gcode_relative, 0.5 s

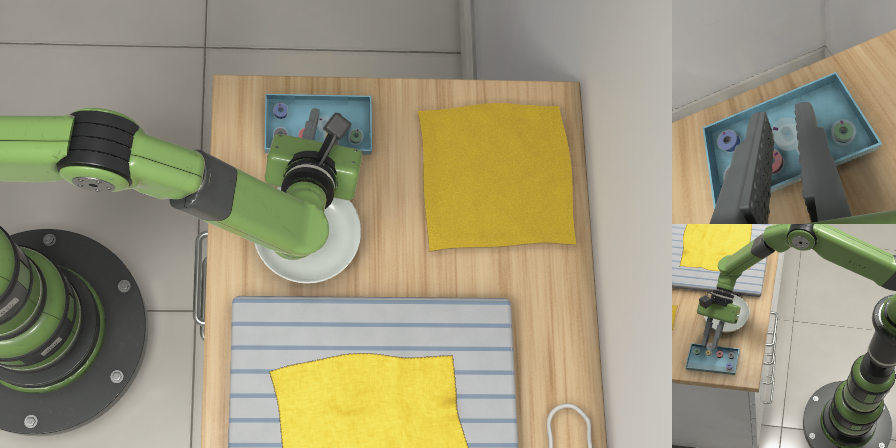R 539 133 57, 16 82 -55, 98 -19 0, 18. Camera 481 -380 1313, 5 28 -96, 100 0 5

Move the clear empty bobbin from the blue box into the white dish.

G91 G1 X-26.3 Y-107.5 Z13.5 A0.1 B0.0 C-19.5 S0.0
